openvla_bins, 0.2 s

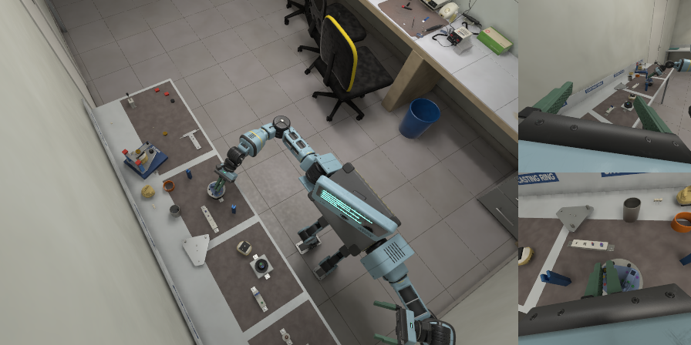R -219 83 1708, -49 82 30, -79 -56 24, 8. L 419 521 1149, -97 -22 14, 25 -65 72, 110. Base. Camera 2513, 4 -46 -89

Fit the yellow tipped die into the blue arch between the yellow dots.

128 128 129 128 128 128 13 128 128 128 128 128 128 255 128 128 128
